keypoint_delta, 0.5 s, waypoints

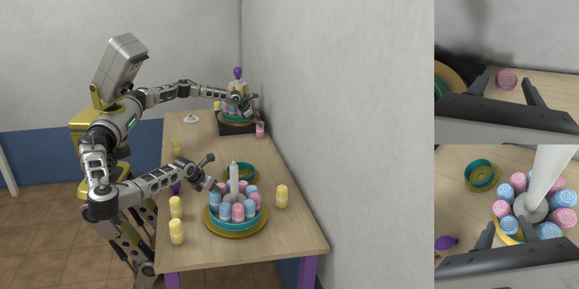R -49 769 1049, 44 77 47, 73 0 -68, 51. L 204 814 1708, 64 77 0, 0 0 -100, 68. Base. Camera 1707, -2 48 87, 100 5 0

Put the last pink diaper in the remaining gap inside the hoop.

R439397493518514475494514454 L500505500500500532500500469 B500500500
